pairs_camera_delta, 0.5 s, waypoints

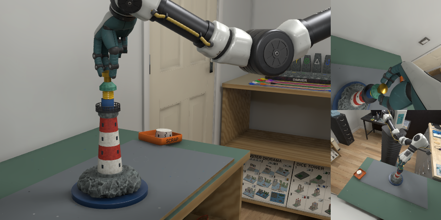R -126 -86 916, 0 97 22, -50 -19 85, 23, tips 14 27 124, 24 67 126, 6 65 125, -10 43 56, -22 42 51. Base. Camera 1268, 1 -97 -22

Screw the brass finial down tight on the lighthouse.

position x=-1 y=+1 z=+2 rotation rx=+0.4 ry=-61.4 rz=-14.3 grip=+5 thumb thumb_x=+0 thumb_y=-2 thumb_z=+0 index index_x=+0 index_y=+2 index_z=+0 middle middle_x=+0 middle_y=+4 middle_z=+0 ring ring_x=+0 ring_y=-2 ring_z=+8 little little_x=+1 little_y=-2 little_z=+7 | base forward=+0 left=+0 turn_left=+0.0
